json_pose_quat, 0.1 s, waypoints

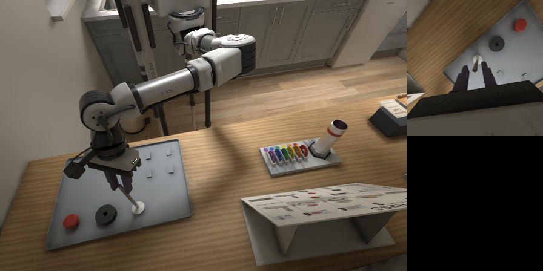R 693 -400 1058, 22 -19 -96, -66 -75 0, 29. Base. Camera 979 -298 1533, -56 27 -78, 45 89 -1
{"arm": {"position": [0.693, -0.400, 1.058], "rotation": [0.050, 0.926, -0.349, 0.136], "gripper": 0.029}, "base": [0.000, 0.000, 0.000]}

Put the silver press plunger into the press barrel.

{"arm": {"position": [0.697, -0.403, 1.046], "rotation": [0.050, 0.924, -0.354, 0.137], "gripper": 0.025}}
